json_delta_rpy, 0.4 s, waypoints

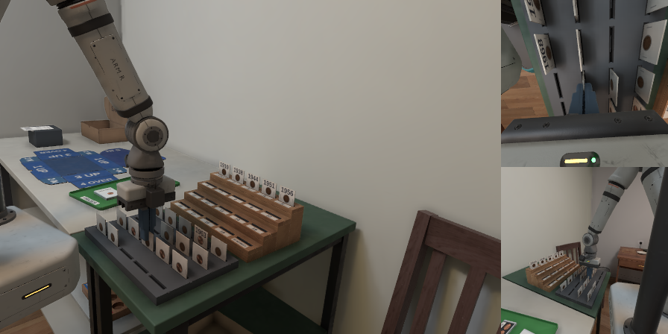R 199 333 871, 0 0 -100, 23 97 0, 1. Base. Camera 733 -136 1238, -50 82 -28, 84 54 8

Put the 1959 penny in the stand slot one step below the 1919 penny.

{"arm": {"position": {"x": 0.0, "y": 0.0, "z": 10.1}, "grip": 0.03}}
